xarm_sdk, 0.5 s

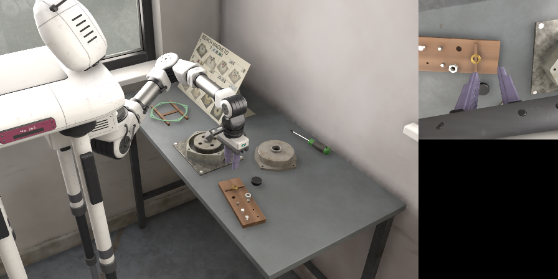R 581 -203 112, -1 1 -100, -8 100 1, 30. Base. Camera -118 -1211 1065, 42 70 -57, 85 -52 0
arm.set_servo_cartesian([581.4, -203.3, 112.4, 179.4, -0.3, -175.4])
arm.set_gripper_position(230)
base.move(0.0, 0.0, 0.0)

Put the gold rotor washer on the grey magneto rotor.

arm.set_servo_cartesian([576.5, -231.8, 61.4, 179.7, 0.1, -176.4])
